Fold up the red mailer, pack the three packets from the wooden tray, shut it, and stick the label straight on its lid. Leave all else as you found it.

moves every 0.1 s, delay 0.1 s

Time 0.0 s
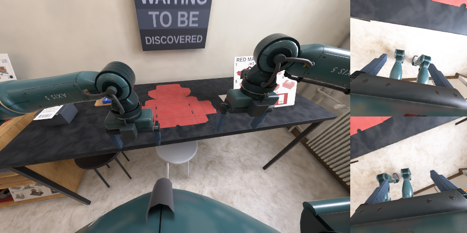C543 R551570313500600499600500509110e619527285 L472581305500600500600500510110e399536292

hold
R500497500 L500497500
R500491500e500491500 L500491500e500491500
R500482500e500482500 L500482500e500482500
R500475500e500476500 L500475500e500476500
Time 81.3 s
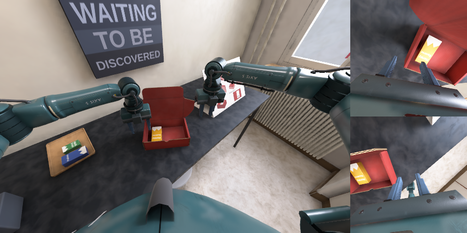C543 R538591353500600500599500512035e596534306 L458604338500600500593500537062e402548294

L444501470499452500500
L442503475499452500500
L440506482499452500500
L440508489499453500500
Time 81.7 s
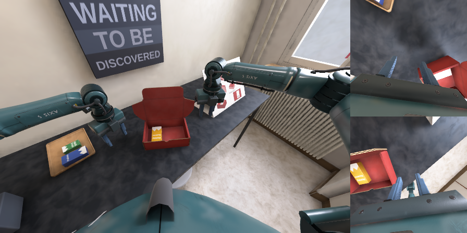C543 R538591353500600500599500512035e596534306 L435604326500600500549500587062e383548276

L438509493500452500500
L437509494500452500500
L438508494499454500500e485493467
L439508494499455501500
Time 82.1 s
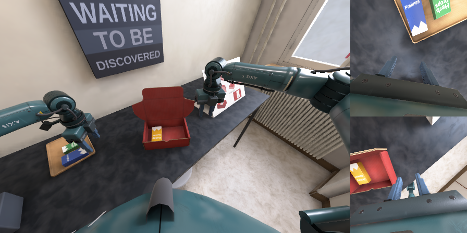C543 R538591353500600500599500512035e596534306 L409607322501600500482500598062e373547259

L439508494500462501500
L443509493500471501500
L463505495500484500500
L486502499
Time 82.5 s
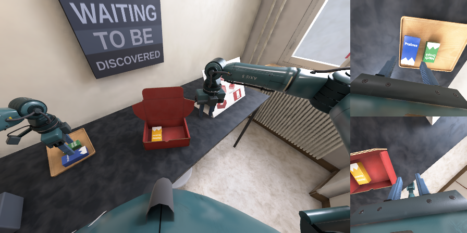C543 R538592353500600500599500512035e596534306 L385611319500600500437500577062e369546249

L499500501
hold
hold
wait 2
L501500500
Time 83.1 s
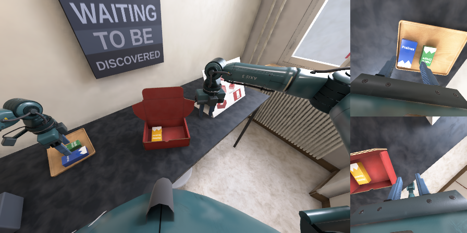C543 R538592353500600500599500512035e596534306 L383611319500600500436500577062e369546247

hold
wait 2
L503518498
L504536497
L503536497
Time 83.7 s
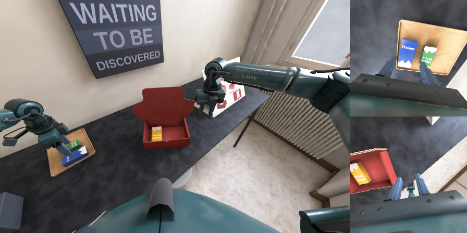C543 R538592353500600500599500512035e596534306 L384613319500600500436500577062e369546248

L501524498
L501514499
L500508500
L500504501
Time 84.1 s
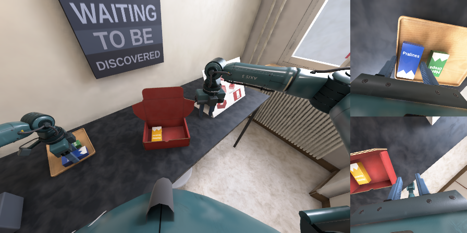C543 R538592353500600500599500512035e596534306 L385625318500600500436500577062e370549249

L500501500
hold
L500501500500500500475
hold
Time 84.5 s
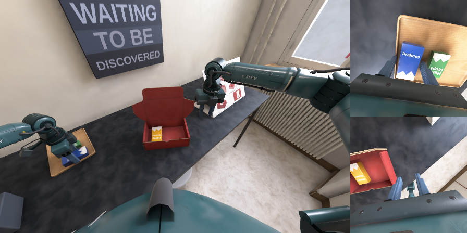C543 R538592353500600500599500512035e596534306 L385626318500600500436500577062e370550249

hold
hold
hold
hold
L503475502
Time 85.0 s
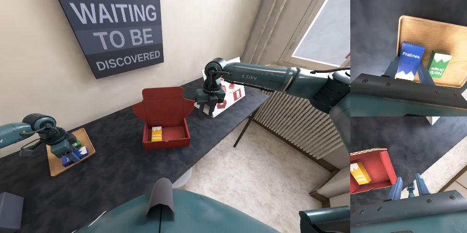C543 R538592353500600500599500512035e596534306 L385626318500600500436500577047e370550249

L509452504500502500500
L527453511501512500500
L546471517500524500500
L558485522499534500500e513500537
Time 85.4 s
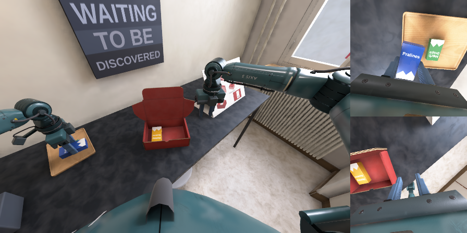C543 R538592353500600500599500512035e596534306 L392611321500600501445500584047e369547250

L560489523500537500500e518499543
L561491523501539500500
L561491522501539500500
L561491522500538500500
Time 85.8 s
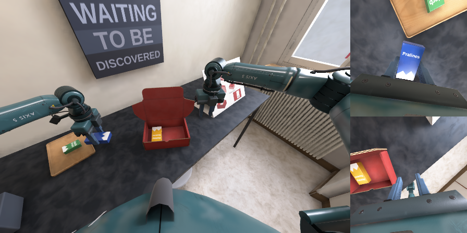C543 R538592353501600500599499512035e596534306 L418606331500600500497500600047e377547266

L561492522500538500500
L562494519500539499500
L562497515500539499500
L563499512501539500500
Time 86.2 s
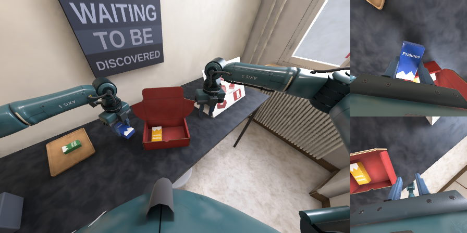C543 R538592353500600500599499512035e596534306 L443604340500600499550500586047e390548284

L564500511501538500500
L564501511501538500500
L564501511500538500500
L564501510500536500500
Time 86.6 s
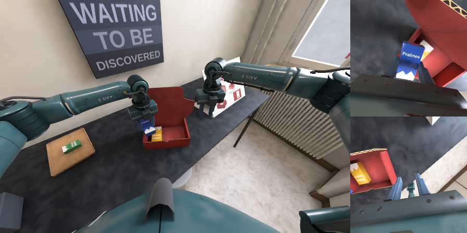C543 R538592353501600500599499512035e596534306 L470604345500600500589500546047e409548297

L563501511501531499500
L561504513501519499500
L553507514
L533506509
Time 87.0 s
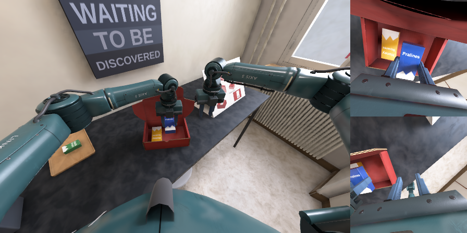C543 R538592353500600500599499512035e596534306 L496605350500600499599500511047e434548305

hold
hold
L498500501
L500500501500500500500
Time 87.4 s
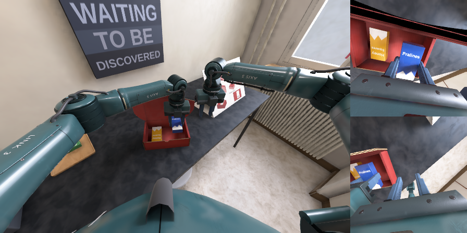C543 R538592353500600500599500512035e596534306 L501606352501600500599499512047e443549306

L500500500
L500502500
L500514500
L501528500
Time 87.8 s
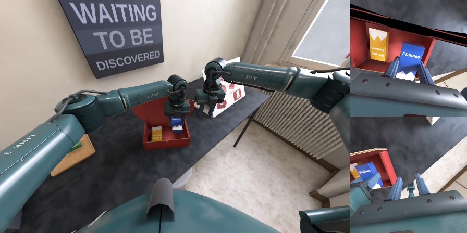C543 R538592353500600500599500512035e596534306 L501607352500600500599499512047e443549306

L501535500
L501534500
L500527500
L501520500
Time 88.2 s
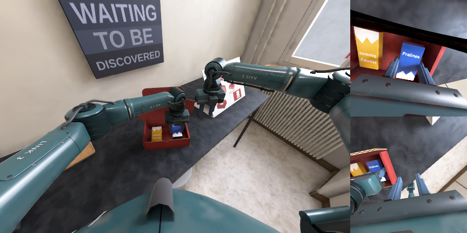C543 R538592353500600500599500512035e596534306 L502621352500600500599500512047e445555305

L500512500
L500507500500500500510
L499502500500500500507
hold
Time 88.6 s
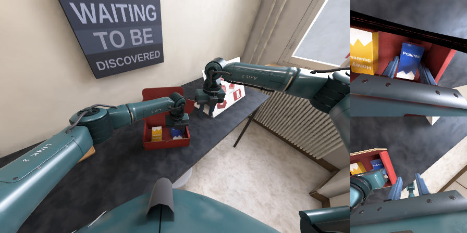C543 R538592353500600500599500512035e596534306 L502626352500600500599500512057e446558304

L500500500
hold
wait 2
L500473500
L497448499
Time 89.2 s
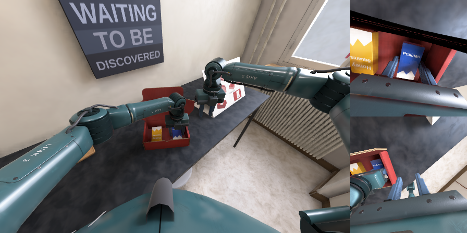C543 R538592353500600500599500512035e596534306 L502625352500600500599500512054e446558304

L482443496
L464458491
L447478488499499500500
L438492485499497500538
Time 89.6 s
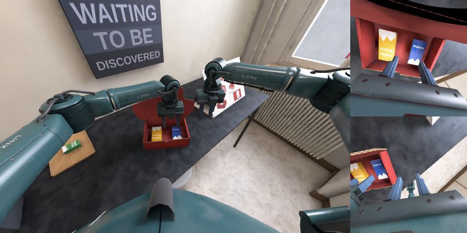C543 R538592353500600500599500512035e596534306 L492605350501600501599499512054e435549305

L434498483499493500500
L434499482499490500500
L433500482499489501500
L434500483499489501500
